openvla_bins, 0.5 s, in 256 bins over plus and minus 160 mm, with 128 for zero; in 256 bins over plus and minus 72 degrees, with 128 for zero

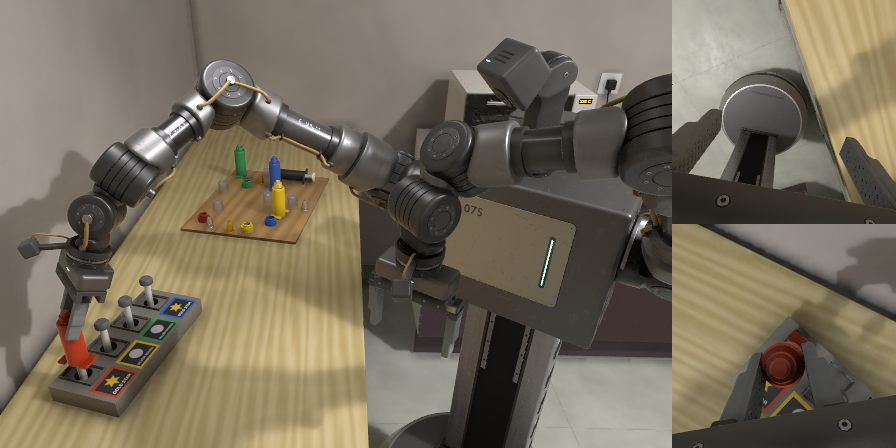R -451 173 891, -33 92 21, -63 -39 67, 34. L 112 161 791, -1 87 49, -81 -30 50, 110. Base. Camera 742, 1 -87 -49

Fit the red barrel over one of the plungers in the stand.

128 152 141 128 128 128 1 128 128 128 128 128 128 255 128 128 128
